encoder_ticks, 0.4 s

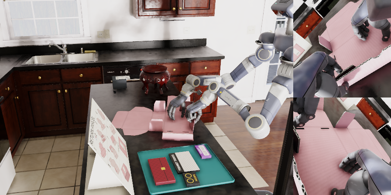R joints 21 45 -58 72 38 -61 0, 589 -45 18, 0 0 -100, 83 56 0, 50, tips 15 14 125, 21 79 126, 4 79 125, -13 80 121, -27 82 109. L joints 35 46 -80 100 18 -82 53, 507 88 54, 0 0 -100, -100 1 0, 1, tips 16 -35 121, 17 -59 120, 6 -44 67, -10 -40 59, -21 -40 54. Torso joints 675. Base. Camera 615 1472 750, 10 -92 -37, -99 -10 -2
2281,2565,1388,2872,2475,1350,2053,50,15,14,125,21,79,126,4,79,125,-13,80,121,-27,82,109,2446,2575,1141,3191,2250,1112,2650,1,16,-35,121,17,-59,120,6,-44,67,-10,-40,59,-21,-40,54,675,0,0,2048

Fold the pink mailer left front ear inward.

2281,2553,1382,2855,2470,1367,2045,53,15,14,124,21,82,126,4,82,126,-13,80,121,-27,82,109,2432,2569,1139,3187,2240,1112,2660,0,18,-38,120,17,-58,119,6,-45,63,-10,-42,56,-21,-41,52,674,0,0,2048
